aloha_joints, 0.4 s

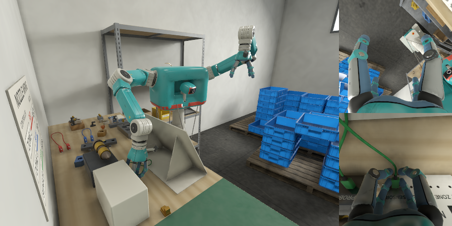R joints 80 64 -114 69 101 -53 54, 516 -513 47, 4 -19 -98, 82 -56 14, 21, tips 0 -17 123, 17 0 123, 0 18 123, -18 0 123. L joints 108 44 -67 78 -69 108 -28, 466 132 433, 0 0 -100, 0 -100 0, 126, tips 0 73 123, 73 0 123, 0 -73 123, -73 0 123. Torso joints 533. Base. Camera 1104 -652 510, -85 44 -30, 46 89 -1
[1.889, 0.768, -1.163, 1.359, -1.213, 1.890, -0.487, 1.00, 0.000, 0.073, 0.123, 0.073, 0.000, 0.123, 0.000, -0.073, 0.123, -0.073, 0.000, 0.123, 1.403, 1.122, -1.997, 1.210, 1.765, -0.932, 0.949, 0.17, 0.000, -0.017, 0.123, 0.017, 0.000, 0.123, 0.000, 0.018, 0.123, -0.018, 0.000, 0.123, 0.533, 0.000, 0.000, 0.000]

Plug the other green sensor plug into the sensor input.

[1.891, 0.763, -1.164, 1.355, -1.213, 1.890, -0.485, 1.00, 0.000, 0.073, 0.123, 0.073, 0.000, 0.123, 0.000, -0.073, 0.123, -0.073, 0.000, 0.123, 1.394, 1.132, -1.995, 1.188, 1.766, -0.933, 0.927, 0.05, 0.000, -0.017, 0.123, 0.017, 0.000, 0.123, 0.000, -0.016, 0.100, 0.015, 0.000, 0.100, 0.533, 0.000, 0.000, 0.000]
